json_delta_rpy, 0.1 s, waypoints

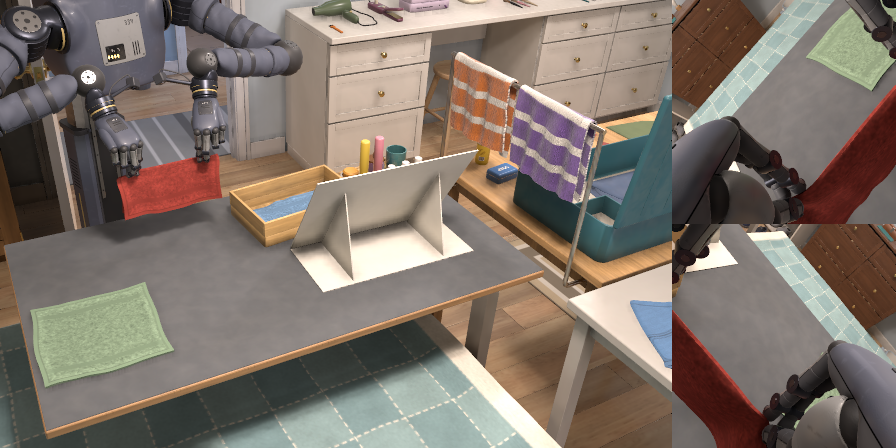R 420 -183 217, 0 1 -100, 100 4 0, 0, tips 16 33 124, 24 48 125, 6 44 124, -10 43 56, -22 42 51. L 467 -16 218, 0 0 -100, -83 56 0, 0, tips 14 -36 125, 25 -50 126, 8 -52 126, -10 -43 56, -22 -42 51. Base. Camera 1757 -912 1004, -58 62 -53, 71 70 3

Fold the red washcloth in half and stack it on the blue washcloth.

{"right": {"position": {"x": 6.7, "y": 72.2, "z": 7.2}, "rotation": {"roll": -0.4, "pitch": -0.2, "yaw": 1.5}, "thumb": {"thumb_x": 2.5, "thumb_y": 30.7, "thumb_z": -13.2}, "index": {"index_x": -4.9, "index_y": -15.0, "index_z": -7.2}, "middle": {"middle_x": -1.9, "middle_y": -12.1, "middle_z": -7.2}, "ring": {"ring_x": -0.1, "ring_y": 0.3, "ring_z": -0.2}, "little": {"little_x": 0.4, "little_y": 0.0, "little_z": 0.0}}, "left": {"position": {"x": 3.4, "y": 74.0, "z": 6.7}, "rotation": {"roll": -0.2, "pitch": -0.1, "yaw": 1.4}, "thumb": {"thumb_x": 4.6, "thumb_y": -35.5, "thumb_z": -16.7}, "index": {"index_x": -6.8, "index_y": 17.8, "index_z": -8.4}, "middle": {"middle_x": -3.3, "middle_y": 15.8, "middle_z": -9.9}, "ring": {"ring_x": -0.1, "ring_y": -0.2, "ring_z": -0.2}, "little": {"little_x": 0.6, "little_y": 0.6, "little_z": 0.4}}}
